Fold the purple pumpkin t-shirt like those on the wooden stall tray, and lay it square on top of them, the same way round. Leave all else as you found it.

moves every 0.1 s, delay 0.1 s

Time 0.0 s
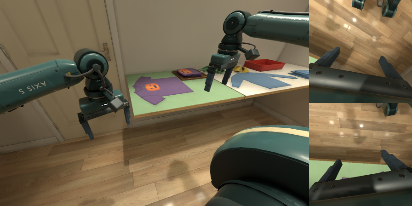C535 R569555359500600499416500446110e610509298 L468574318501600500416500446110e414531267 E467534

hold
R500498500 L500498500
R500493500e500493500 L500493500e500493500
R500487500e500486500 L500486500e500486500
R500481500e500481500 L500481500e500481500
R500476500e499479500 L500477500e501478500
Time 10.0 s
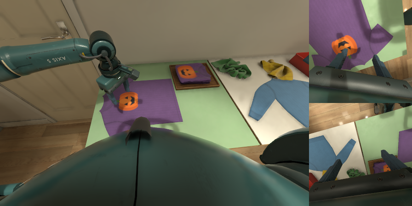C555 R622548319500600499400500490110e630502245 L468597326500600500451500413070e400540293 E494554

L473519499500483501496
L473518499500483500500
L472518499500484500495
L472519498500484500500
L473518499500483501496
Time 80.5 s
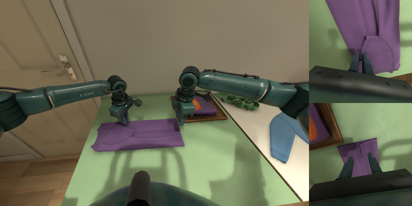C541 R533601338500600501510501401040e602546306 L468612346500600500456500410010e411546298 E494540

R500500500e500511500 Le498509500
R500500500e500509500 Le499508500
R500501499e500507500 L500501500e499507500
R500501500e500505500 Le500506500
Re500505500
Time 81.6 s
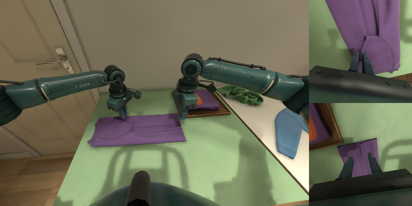C541 R533592337500600500510501400040e602543306 L468603346500600499457500410011e411543297 E494540

R502501495501508501500 L503498503501492500500
R502502494502510501500 L504497504501490499500
R502502492502513501500 L504497504502487499500
R502502491502515501500 L506496504502485500505
R502503491503516502500 L508496505502484500500
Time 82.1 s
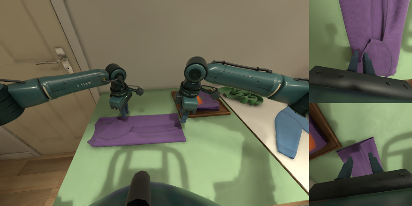C541 R534593333498600504488504401044e605544304 L470602348500600502478502402019e413542298 E494540

R503504491503517502500 L509497506502483499504
R502504491503517501500 L510497505502483499500
R502504492503517501500 L511497505502483499503
R501504493503517502500e506499496 L512497505503483500500
R501504494503517502500 L513498505503483500503
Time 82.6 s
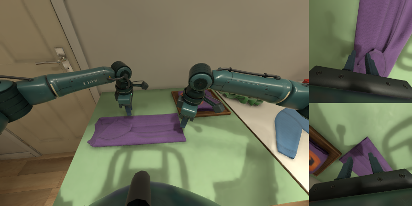C541 R535595329498599511457509410044e609544301 L476600351500600506510506401026e417541300 E494540

R501503495502517502500 L512499504502482499500
R500504496502517502500 L513499503502482499500
R500505497502516503500 L515500502502483499500
R499505497502515504500 L517500503503482498504
R499505497502516504500 L519501503503481497500
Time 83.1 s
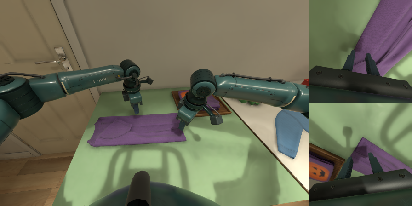C541 R535596327498599516433510427044e610545301 L482599353499600509539509408033e422541302 E494540

R498505497501516503500 L522501503503481497500e515498504
R498505497501516503500 L525501503503481497500
R497506497502515504500 L527501504503481497503
R497506498502515504500 L528502503503481497500
R498506498502516503500 L529502504503481497500
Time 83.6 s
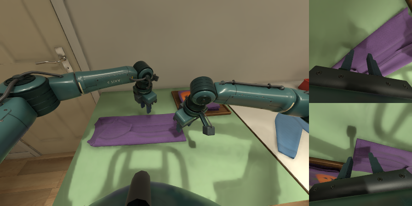C541 R534600325496598520412507452044e610548300 L497600355500599515572510432036e434541305 E494540

R498506498502516503500 L530502504503481497500
R498506498502516504500 L530502504503482497504
R497506498501516504500 L529502503503482497500
R497506499501515503500 L528503503503481497500
R498507500501512503500 L526503503503481497500
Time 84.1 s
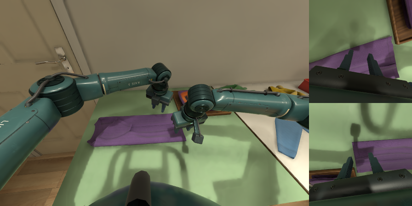C541 R533603324497597524402502478044e609551300 L511601356500598519591508458040e446543306 E494540

R499507499501509502500 L524503503503481497503
R499506500501505501500 L521503502503481496500
R499507500 L517504502503482497500
R499507500e500500500 L513504502503485498500
R499507500 L511505501502489498500
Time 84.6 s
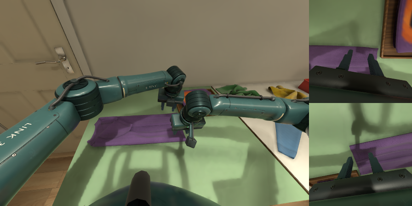C541 R532606324497597526401500489044e608554300 L523603358497597523600504493043e460544305 E494540

R499507500 L509507501502493498500
R499508500 L508509501501495498504
R499507500 L507510500501496499500
R499507500 L505510501501496499497
R500506500 L504509501501496499500
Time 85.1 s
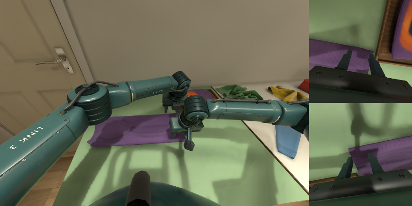C541 R531611324497597526401500489044e608555301 L527608358497597525600502505047e465547304 E494540

R500505500 L502508500501496499500
R500504500 L501507500
R500503500 L501506500500498499500
hold
L500501500500500500500
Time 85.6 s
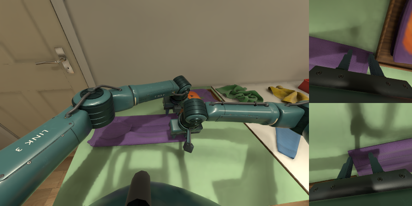C541 R532613324497597526401500489044e608556300 L528612358497597526599500511044e467549303 E494540

hold
hold
R499502500 L500501500
R498505500 L499504501
R497507500 L499507502
R497508500 L500508502
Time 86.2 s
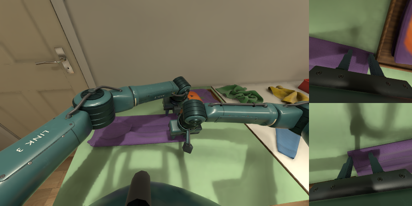C541 R531614324497597526401500489044e607557300 L528613358497597526599500511044e467550303 E494540

R498507500500501500500 L500507501
R499505500 L500506500
R500504500 L500505501
L500505501
hold
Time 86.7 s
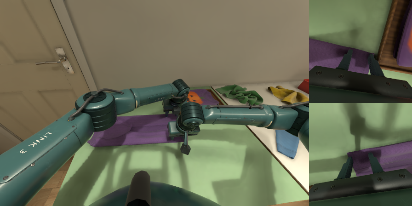C541 R530616325498596526400500490044e606558301 L528615359498597526599500511044e468551303 E494540

hold
R500504500
hold
L499504501
hold
hold
L499504500500500501500
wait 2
R500504500499500501493 L499504501500500501493
R499503500 L498504501
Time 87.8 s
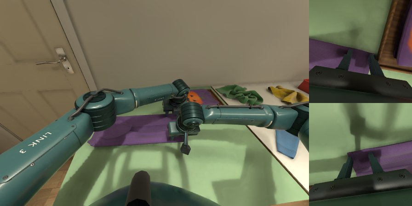C541 R530616325498596526400500490044e606558301 L528615359498596526599500510044e468551303 E494540

R498504500500500500490 L497504500500500501491
R497504500500500500494 L496504500
R497504499499500500490 L496504500499500500494
R497504500 L495504500
R497504500500500500494 L495505500499500501493
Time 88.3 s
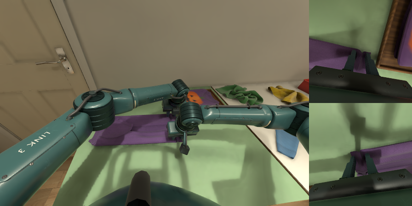C541 R529616324498597526401500490024e605559302 L527615359498596526599499510025e466551304 E494540

R497503500 L495505500
R497504500499500500493 L496504500500500501494
R497504500 L495504500
R497504499500500501495 L495505500500500501495
R497504499500500501500 L495505500
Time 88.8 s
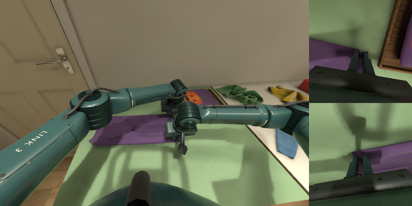C541 R528616324498597526400501490013e604559303 L526615359498596526600499510013e465551304 E494540

R497504499 L495505500
R497504500
R498504500 L496504501
hold
hold
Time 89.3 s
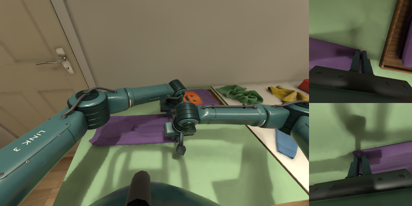C541 R526616324497596527400500490009e603559303 L524615359498596527600500510008e463551304 E494540

L498505500
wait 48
R499502500 L497503501
R498499500 L496500501499499500500
R497496500500500499500 L496496500
R496492499 L495493500
R495489499 L495489500
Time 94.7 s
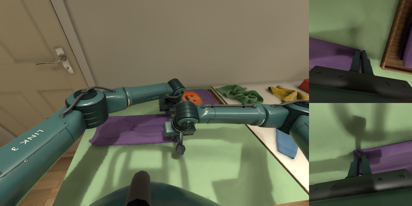C541 R526615324498596526400501490009e602559304 L523614358498597526599499511007e461550305 E494540

R495487499 L494487500499500499500
R494485499501500499500 L493485499
R492484499 L491484499
R491484499501500499500 L491483499500500499500
R490484499501500499500 L490483500
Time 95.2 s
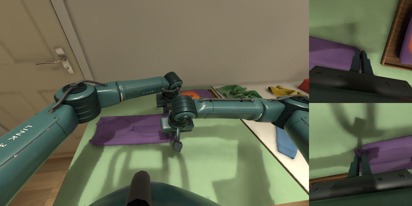C541 R522607323499596528401502490009e597556307 L519606358499597525599498511007e455545306 E494540

R489483499 L490483499499500499500
R490483499500500499500 L489483499
R489482499501500499500 L488482499499500499500
R487481499 L488481499
R486479499501500499500 L486479499
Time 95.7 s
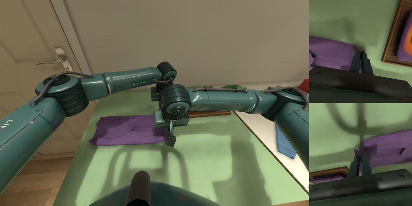C541 R517598323500596529401503490009e592552311 L514597358501597524599497511007e449542306 E494540

R484477499501500499500e480478509 L484478499500500499500
R483476498501500499500e481469509 L483476499
R482476498501500499500 L482476499499500499500
R482478498501500499500e480471505 L481478499
R480478499e480472504 L481478499500500499500
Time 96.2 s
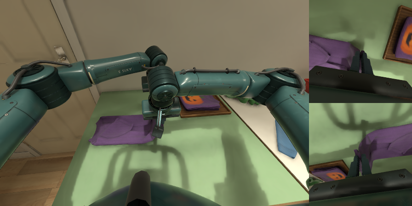C541 R508585322502595531401506490009e581540315 L505584357502597524599495510007e440535306 E494540

R480482498501500499500e478480503 L480482498500500499500
R481485498e478481501 L481486499499500499500
R481489499501500499500e480480500 L481490499499500499500
R481493499e480485500 L481493499
R481500499501500499500 L481499499500500499500
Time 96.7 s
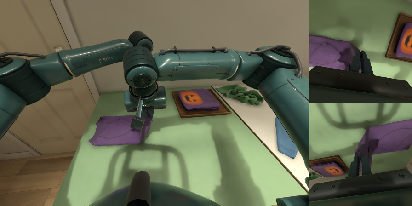C541 R497576321504594533401508491009e567527316 L494575356504597523599493510007e428531303 E494540

R482504499 L482504499
R482508499501500500500 L482508498499500499500
R482510499501500500500 L482511498
R482513499501500499500 L482514499500501499500
R481515499502500499500 L482515499500501499500
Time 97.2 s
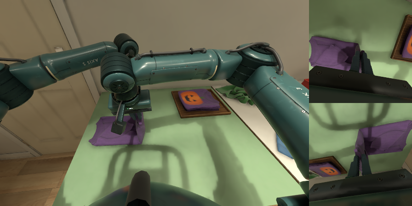C541 R487580321505594534401509491009e557529317 L484579356506597523599492510007e418535300 E494540

R481517499 L481516499499500499500
R482516499501500500500 L482517499
R483516499501500499500 L483517499500500499500
R483516499 L483515499500500499500
R483515499501500499500 L483515499
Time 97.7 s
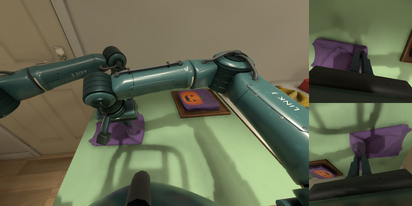C541 R478588320507593536401511491009e548532316 L475586355507597522599490510007e411539298 E494540

R484514499 L483515499500500499500
R484515498501500500500 L484515498
R484515499501500500500 L484515499500500499500
R486514499501500499500 L486515499499500499500
R488514499501500499500 L488514499
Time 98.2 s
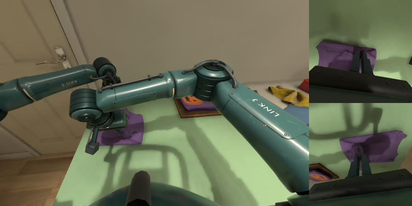C541 R469596320508592538401512492009e538537314 L466595355509597522599488510007e404543293 E494540

R489512500 L489512499500500499500
R491510500501500500500e489501496 L491510499
R493508499e492502497 L492508499
R495506500e495502498 L495506500
R497503499 L497504500
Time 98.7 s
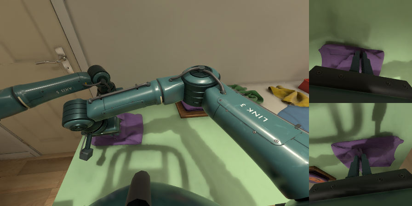C541 R463602319509591539401513492009e531539312 L460601354511597522599487510007e400547290 E494540

R499501500
L500500500
hold
R500500500
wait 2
R497501499 L497501500500500499500
R493502499501500500500 L493502499
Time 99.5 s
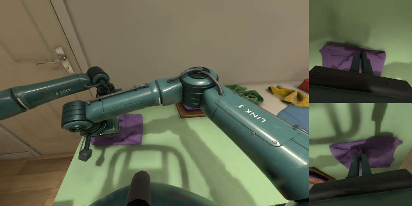C541 R463603319509592539401513492009e531540312 L460602354511597522599487510007e400547290 E494540

R490503499501500501500 L490503499500501498500
R488504498 L489503499500501498500
R488504499501500501500 L487504499500500498500
R488504499502500502500 L488504499500500498500
R488504499 L488504499501500498500
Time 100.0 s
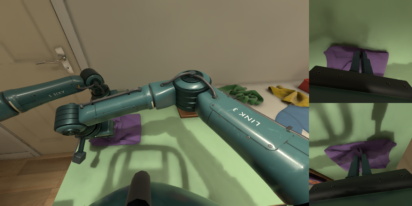C541 R457604318508591540401512492009e526541310 L455603354514597522598484509007e396548287 E494540

R488505498501499502500 L489504499501501498500
R489505498 L489504499500501498500
R490505499501500502500 L490504499500500498500
R490505499 L490505499500500497500
R491505499501500501500 L491506499501501496500
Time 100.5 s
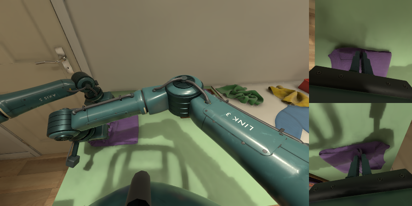C541 R451607318504590543401509492009e521544307 L448605353518596522598480508007e391550282 E494540

R492505499502499502500 L491506499501500496500
R492506499 L492505499500500496500
R492506499501499502500e497516497 L493505499500501496500
R493506500e500526497 L493506499500500496500
R495505500501500501500e500526496 L495505500501500497500
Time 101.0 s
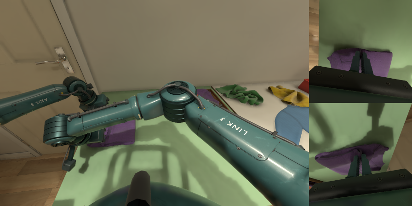C541 R446610317501590545401506491009e519551305 L444609353526594523596472507007e387552277 E494540

R497503500e500521496 L496504500501500498500
R499502500501500501500e499512498 L498502500500500498500
L500501500
hold
hold
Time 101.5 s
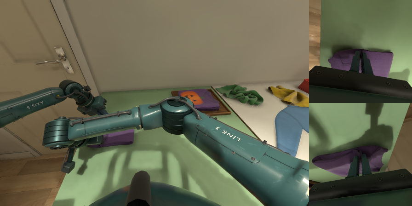C541 R445611317500589546401505491009e519556304 L442610353529593523595469507007e387553276 E494540

hold
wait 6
R499500500500500500505 L499500500500500501507
R499499500500500501519 L498499499500500502521
R499498499500500502500 L499498499
R500496499500499502520 L499497500500500501520
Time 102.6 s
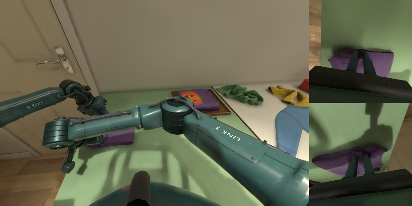C541 R445611317500589546401505491022e519556304 L442610352528593523595470507022e387553276 E494540

R500496500500499502500 L499496500500500501500
R499495500500500502514 L499496500500500502513
R499495500499500502500 L498495500500500502500
R500494499 L499494500500500502500
R500493499 L499493500500499503500
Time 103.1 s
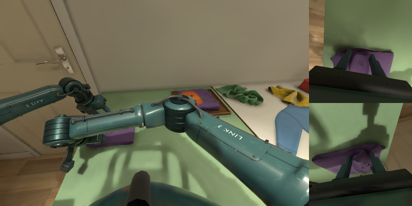C541 R445609317496589545400501490050e521556305 L441608352525594523596473507050e387552277 E494540

R500492499 L499492500499499504500
R500491500 L499491500499500505500
R500490500499500500503 L499490500500500504503
R500489499 L499488500500500504500
R500487499 L499487500499499504504
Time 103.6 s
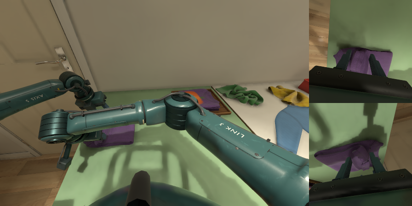C541 R445604317496589544401500490053e521554306 L441603352518596523598480507051e388549278 E494540

R501486500 L500486500499499504500
R500487500 L500487500500500504500
R500492499 L500491500
R500497499
hold
